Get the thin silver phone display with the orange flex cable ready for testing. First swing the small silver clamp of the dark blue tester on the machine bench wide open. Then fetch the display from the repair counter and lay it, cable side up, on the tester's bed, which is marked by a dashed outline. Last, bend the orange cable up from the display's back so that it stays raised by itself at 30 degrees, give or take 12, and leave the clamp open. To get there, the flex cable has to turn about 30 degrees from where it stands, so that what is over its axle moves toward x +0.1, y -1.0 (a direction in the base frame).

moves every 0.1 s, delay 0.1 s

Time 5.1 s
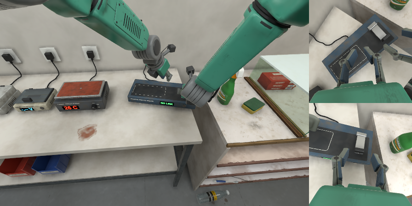C546 R540607366513567573598500483060e559495298 L516598380536582544577500436020e459500298 E500545

L504537503
L502530502
L500520501
L499509500
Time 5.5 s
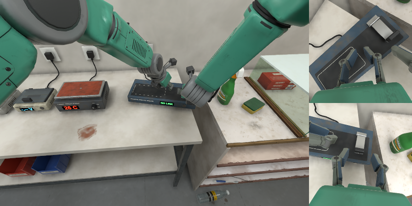C546 R540607366513567573599500483060e558495297 L519612382537582544577500436020e462513302 E500545

hold
hold
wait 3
R499498498 L499497498
R499497498 L499496498
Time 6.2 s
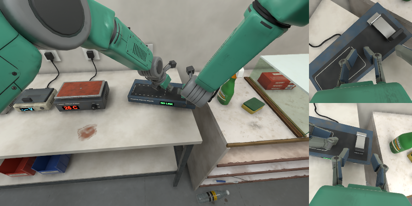C546 R540607366513567573599500483060e559495298 L518614382537582544577500436020e462515303 E500545

hold
hold
hold
R500502501 L499502499
R500505504 L499506498
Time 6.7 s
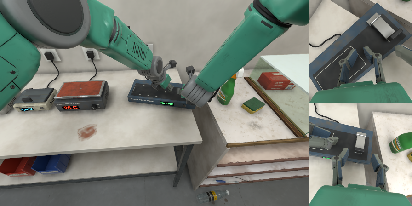C546 R540607366513567573599500483060e558494297 L518613382537582544577500436020e462514303 E500545

R500510507 L499509499
R500511509 L499508499
R500511509 L498507499
R500508508 L498507498
